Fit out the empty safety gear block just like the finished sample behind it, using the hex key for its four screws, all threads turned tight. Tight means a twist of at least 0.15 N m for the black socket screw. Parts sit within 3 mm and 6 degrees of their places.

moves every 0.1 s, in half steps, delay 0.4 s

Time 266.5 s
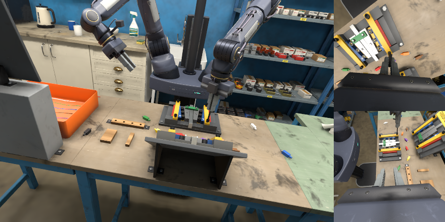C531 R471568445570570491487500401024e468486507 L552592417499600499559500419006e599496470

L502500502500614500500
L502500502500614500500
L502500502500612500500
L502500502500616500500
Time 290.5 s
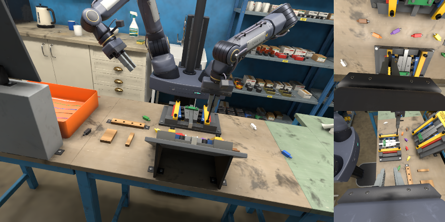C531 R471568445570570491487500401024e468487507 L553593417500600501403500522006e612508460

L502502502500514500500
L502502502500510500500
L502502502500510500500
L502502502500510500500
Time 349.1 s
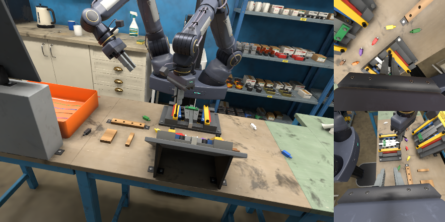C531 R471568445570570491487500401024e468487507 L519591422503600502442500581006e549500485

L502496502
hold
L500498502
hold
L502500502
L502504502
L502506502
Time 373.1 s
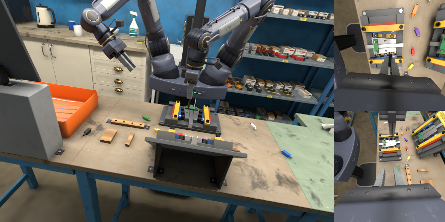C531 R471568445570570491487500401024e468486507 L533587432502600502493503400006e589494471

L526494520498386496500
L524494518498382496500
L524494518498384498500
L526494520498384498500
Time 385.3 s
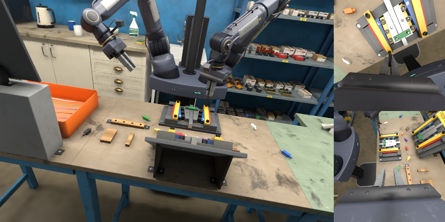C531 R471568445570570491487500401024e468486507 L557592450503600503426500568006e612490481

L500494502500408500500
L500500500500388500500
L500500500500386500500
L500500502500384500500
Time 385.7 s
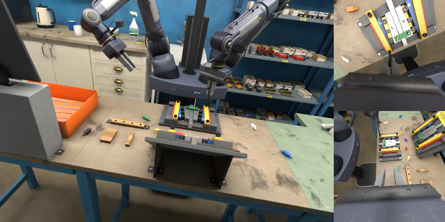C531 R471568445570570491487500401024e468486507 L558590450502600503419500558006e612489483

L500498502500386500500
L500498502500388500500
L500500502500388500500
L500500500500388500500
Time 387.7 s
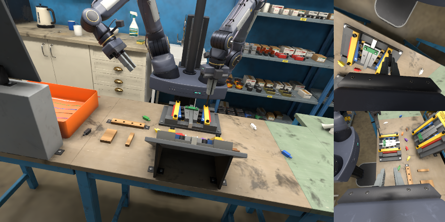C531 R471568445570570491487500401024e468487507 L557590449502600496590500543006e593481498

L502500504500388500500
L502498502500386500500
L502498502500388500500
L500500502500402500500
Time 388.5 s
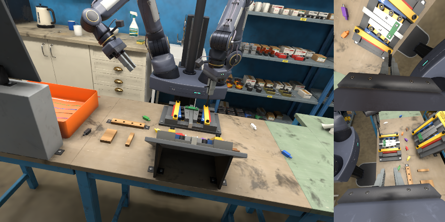C531 R471568445570570491487500401024e468486507 L558590450504600502455500589006e581480502

L502502502e482504504
L502504502500500500500
L502506502
hold
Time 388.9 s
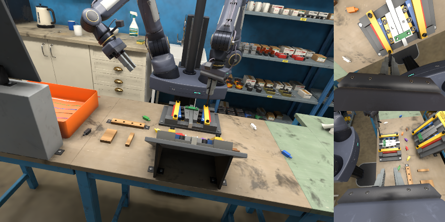C531 R471568445570570491487500401024e468486507 L557590450503600503422500563006e576481504

hold
hold
L502500502500548500500
L502502500500594500500
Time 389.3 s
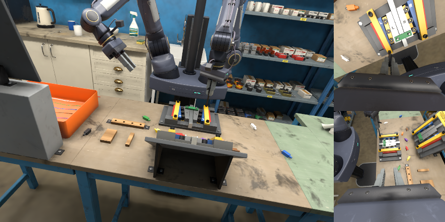C531 R471568445570570491487500401024e468487507 L557591450503600503421500562006e573481505

L502502500500612500500
L502502500500612502500
L502500502500614502500
L502500502500612502500
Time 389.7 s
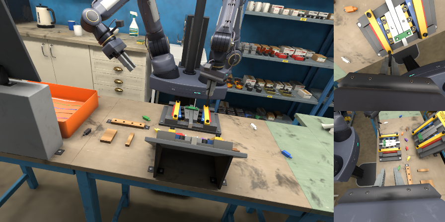C531 R471568445570570491487500401024e468487507 L557591450503600503430500572006e574481504

L502500502500614500500
L500500502500614500500
L500500502502612500500
L500500502502612500500
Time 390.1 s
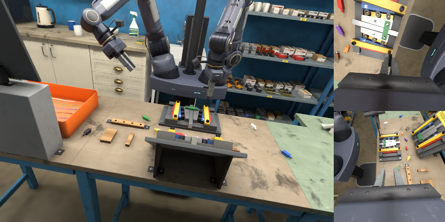C531 R471568445570570491487500401024e468487507 L557592449504600500507500600006e583481501

L500500502500614500500
L500500504500612500500
L500500504502612500500
L502500504502614500500
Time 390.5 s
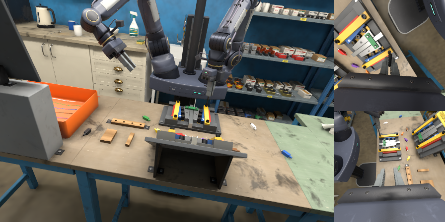C531 R471568445570570491487500401024e468487507 L557592449503600496580500561006e591481498

L502500504502614500500
L502500504500612500500
L502500504500612498500
L502500504500614498500
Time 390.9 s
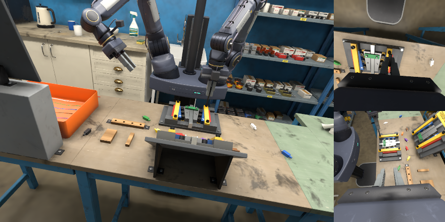C531 R471568445570570491487500401024e468487507 L557592449499600495598500480006e598482495

L502500504500612498500
L502500504500614500500
L502500504500612500500
L502500504500612498500
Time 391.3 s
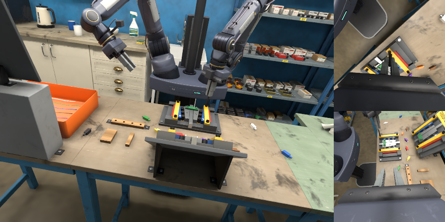C531 R471568445570570491487500401024e468487507 L557592449496600497550500413006e603483492

L504500504500616498500
L504500504500614500500
L504500504500614500500
L504500502500612500500
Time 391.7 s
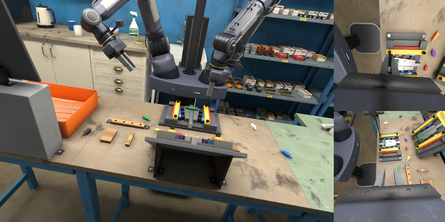C531 R471568445570570491487500401024e468487507 L557592449495600501469500405006e607485489

L504500502500614500500e506510484
L502500502500612500500
L502500502500612500500
L502500502500606500500
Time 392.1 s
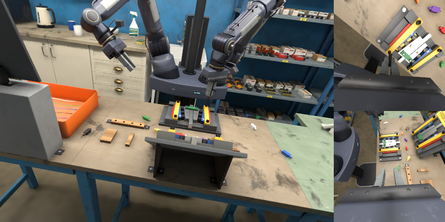C531 R471568445570570491487500401024e468487507 L557592450498600503408500461006e610487485

L502500502500566500500
hold
hold
hold
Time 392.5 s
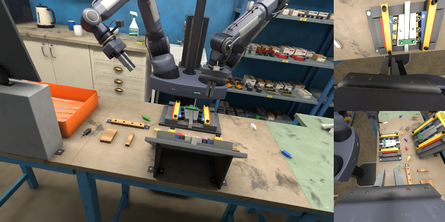C531 R471568445570570491487500401024e468487507 L557592450502600504410500543006e612490482

L502490504500492500500
L502482504500478500500
L500486502500442500500
L500496502500408500500
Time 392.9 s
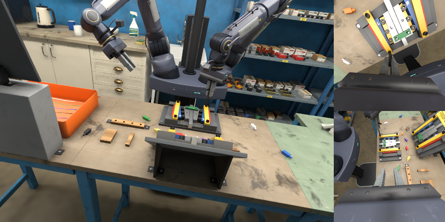C531 R471568445570570491487500401024e468486507 L557592450503600503426500567006e613490481

L500498502500390500500
L500498502500388500500
L498500500500386500500
L500500500500384500500
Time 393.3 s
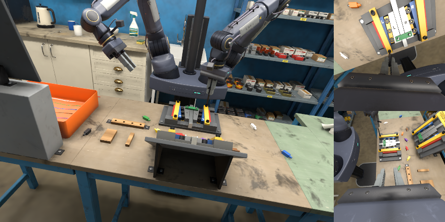C531 R471568445570570491487500401024e468487507 L557590450502600503414500551006e613489483

L500498502500388500500
L500498502500386500500
L500500500500386500500
L500500500500388500500
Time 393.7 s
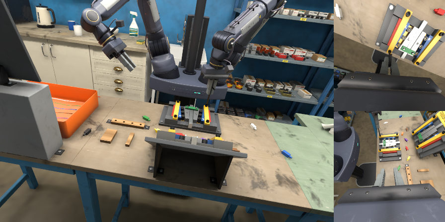C531 R471568445570570491487500401024e468487507 L557590450499600504405500470006e610487486

L502498500500388500500
L502498502500386500500
L502498502500386500500
L502500502500386500500
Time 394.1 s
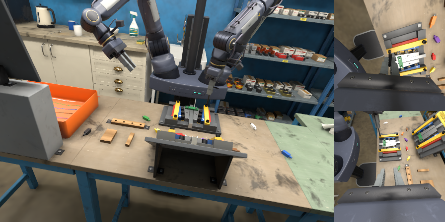C531 R471568445570570491487500401024e468487507 L557590450496600502460500409006e608485489

L502500500500384500500
L502500500500386500500
L502500502500388500500
L502498502500386500500e470492512
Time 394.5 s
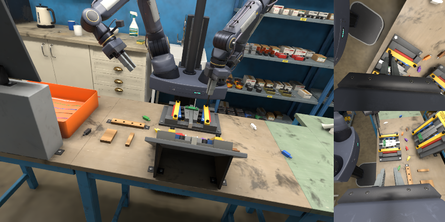C531 R471568445570570491487500401024e468487507 L557590449497600498550500414006e604483493

L502498502500388502500
L502500502500388502500
L502500502500386500500
L502498502500384500500
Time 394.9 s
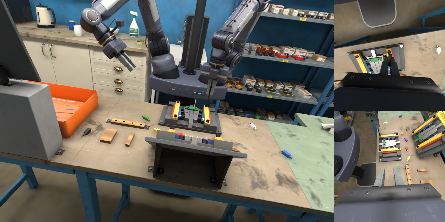C531 R471568445570570491487500401024e468486507 L557590449500600496598500482006e598481496

L502498504500386500500
L502500504500388500500
L502500502500386500500
L502500502500388500500
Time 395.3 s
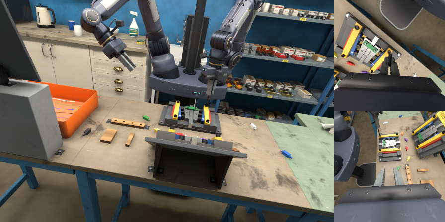C531 R471568445570570491487500401024e468486507 L557590449503600497579500562006e592480498

L502500504500386500500
L502498504500390500500
L500498502500402500500
L500500502500420500500
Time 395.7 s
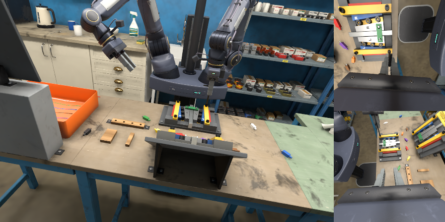C531 R471568445570570491487500401024e468486507 L557590449504600499517500599006e587480499

L502500502498448500500e472504512
L502498502498474500500
L502500502500488500500e482504506
L502502502
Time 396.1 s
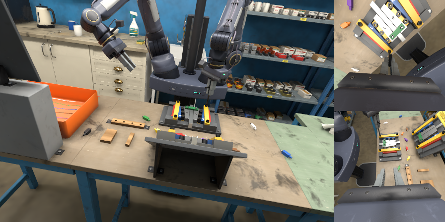C531 R471568445570570491487500401024e468486507 L557590450503600503441500581006e580480502

L500504502e482504500
L502506502e480504500
hold
hold
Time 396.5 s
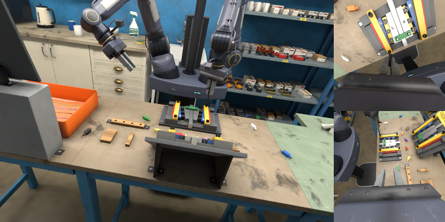C531 R471568445570570491487500401024e468487507 L557591450503600503421500562006e575481504

hold
L502500500500548500500
L502502500500594500500
L502502500500612500500
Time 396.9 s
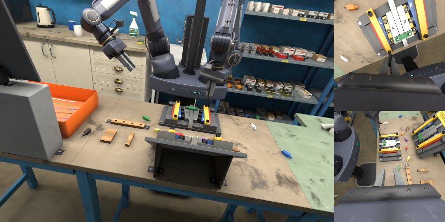C531 R471568445570570491487500401024e468486507 L557592450503600503422500562006e572482505

L502502502500612502500
L502500502500612502500
L502500502500614502500
L502500502500614500500
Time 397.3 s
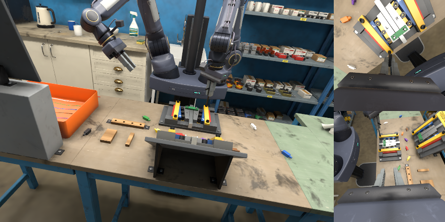C531 R471568445570570491487500401024e468486507 L557592450504600503447500585006e575481503

L500500502500610500500
L500500502502612500500
L500500502502616500500
L500500502502614500500
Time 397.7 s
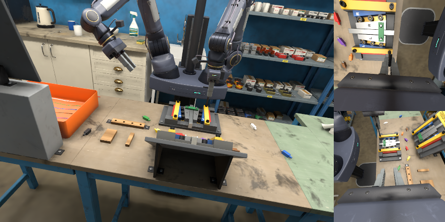C531 R471568445570570491487500401024e468486507 L558592449504600498539501592006e587480499

L500500504500612500500
L500500504500614500500
L502500504502614500500
L502500504502612500500
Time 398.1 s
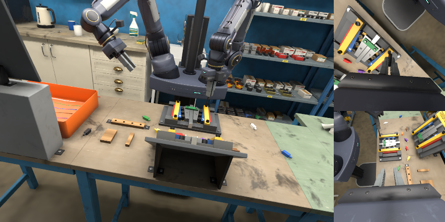C531 R471568445570570491487500401024e468486507 L557592449502600496591500542006e592481497

L502500504500612498500
L502500504500612498500
L502500504502612498500
L502500504502612498500
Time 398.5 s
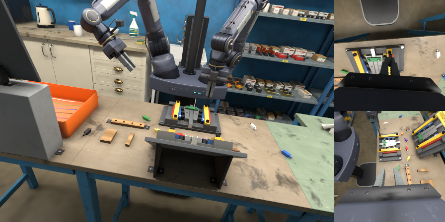C531 R471568445570570491487500401024e468486507 L557592449498600496592500460006e599482494

L502500504500614500500
L504500504500616500500
L504500504500616500500
L504500504500614498500
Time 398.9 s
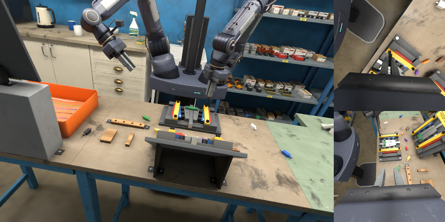C531 R471568445570570491487500401024e468486507 L557592449496600499531500405006e604484491

L504500504500612500500
L504500504500612500500
L504500504500614500500e506508486
L504500502500612500500
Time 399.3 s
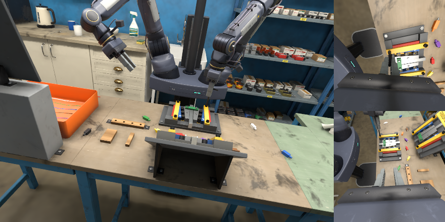C531 R471568445570570491487500401024e468486507 L557592450496600503440500420006e608486486

L502500502500612500500
L502500502500614500500
L502500502500608500500
L502500502500566500500
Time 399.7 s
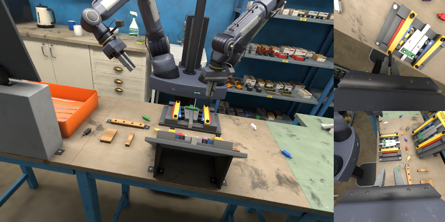C531 R471568445570570491487500401024e468486507 L557592450499600504400500491006e610488483

L502500502500526500500
hold
hold
L502490504500490500500
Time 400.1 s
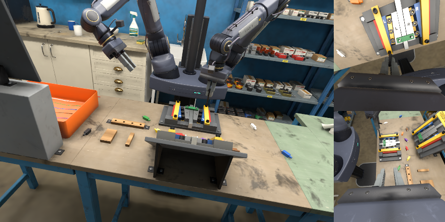C531 R471568445570570491487500401024e468486507 L557592450503600503423500564006e612490481

L502482504500476500500
L500484504500442500500
L500494502500408500500
L500500500500392500500
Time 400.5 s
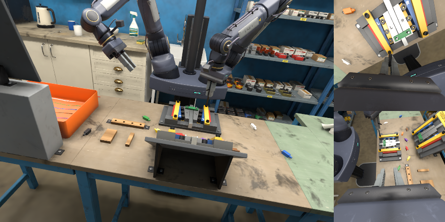C531 R471568445570570491487500401024e468486507 L557592450503600503426500567006e613490481

L500500500500386500500
L500498502500384500500
L500498502500388500500
L500500502500386500500
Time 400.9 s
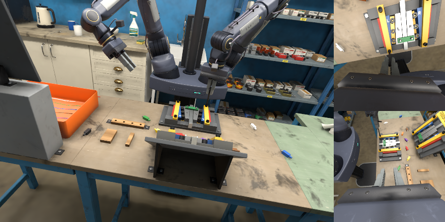C531 R471568445570570491487500401024e468486507 L557590450501600504405500532006e612489483

L500500500500386500500
L500498500500388500500
L500498502500386500500
L500500502500386500500
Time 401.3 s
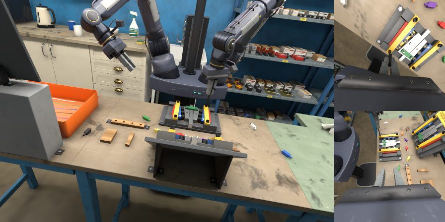C531 R471568445570570491487500401024e468486507 L557590450498600504413500451006e609486487

L500500500500388500500
L502498500502386500500
L502498500500386500500
L502500500500386500500
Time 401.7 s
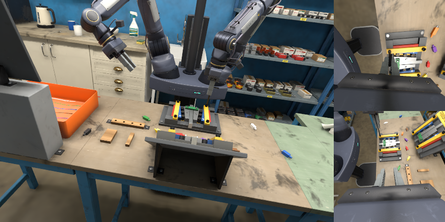C531 R471568445570570491487500401024e468486507 L557590450496600501480500402006e607484490

L502500502500386500500
L502500502500388500500
L502498502500386500500
L502498502500386500500e468494514
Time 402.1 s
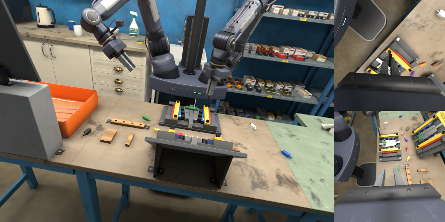C531 R471568445570570491487500401024e468486507 L557590449497600497568500427006e602482494

L502500502500388500500
L502500502500384500500
L504500502500386500500
L504500504500386500500
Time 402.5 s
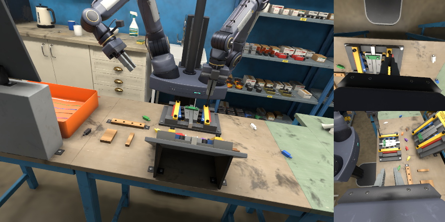C531 R471568445570570491487500401024e468487507 L557590449500600496600500502006e597481496

L502498504500386500500
L500498502498384500500
L502500502498386500500
L502500504500388500500
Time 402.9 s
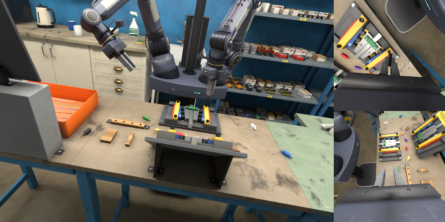C531 R471568445570570491487500401024e468487507 L557591449503600497572500569006e592481498

L502500504500390500500
L500498502500404500500
L500498502500420500500
L502498502500446500500e474502510
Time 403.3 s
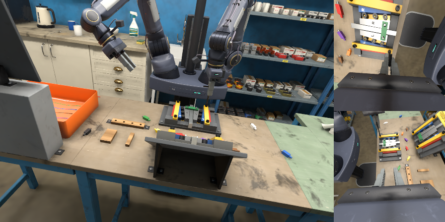C531 R471568445570570491487500401024e468487507 L558591449504600500495500600006e584480501

L502500502500472500500
L502500502500490500500e482502506
L502502502e482504504
L500504502e488502500
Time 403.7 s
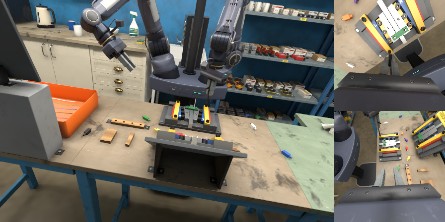C531 R471568445570570491487500401024e468487507 L557591450503600503427500568006e576481504

L502506502
hold
L502502502
hold
